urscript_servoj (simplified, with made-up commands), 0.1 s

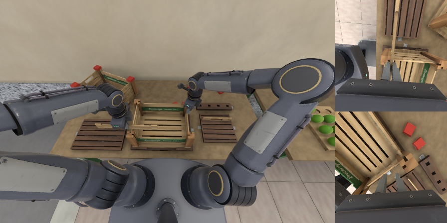R joints 3 34 23 104 -38 57 -14, 444 -127 164, 0 1 -100, 83 -56 -1, 24. L joints 63 5 78 128 -30 61 -58, 305 206 224, 0 3 -100, 100 0 0, 5. Torso joints 535. Base. Camera 43 0 746, 56 1 -83, 1 -100 0
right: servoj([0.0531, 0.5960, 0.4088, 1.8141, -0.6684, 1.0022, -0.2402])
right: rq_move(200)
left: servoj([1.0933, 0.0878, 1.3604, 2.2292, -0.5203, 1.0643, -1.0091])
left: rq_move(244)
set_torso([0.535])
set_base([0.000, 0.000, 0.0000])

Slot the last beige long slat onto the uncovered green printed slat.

right: servoj([0.1959, 0.5847, 0.4180, 1.8199, -0.7051, 0.9781, -0.5082])
left: servoj([0.7375, 0.2661, 1.2828, 2.2285, -0.6353, 1.1514, -0.6554])
left: rq_move(255)
